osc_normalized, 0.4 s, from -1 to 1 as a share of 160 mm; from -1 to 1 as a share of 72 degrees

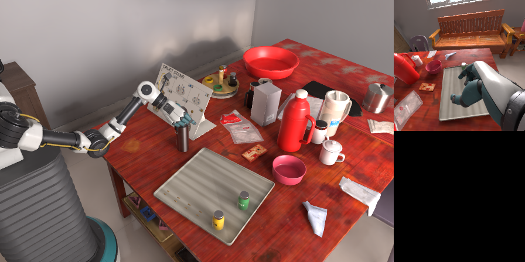R 648 -349 319, 67 -12 -73, -18 -98 0, 30, tips 15 16 124, 15 78 125, 7 44 74, -10 40 66, -21 39 59. Base. Camera -14 -1164 1124, 50 58 -64, 76 -65 0

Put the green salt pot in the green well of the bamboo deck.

[0.000, -0.004, -0.002, 0.000, 0.000, 0.000, 0.36, 0.000, 0.000, 0.000, 0.000, 0.000, 0.000, 0.000, 0.000, 0.000, 0.000, 0.000, 0.000, 0.000, 0.000, 0.000, -0.020, -0.564, 0.001]
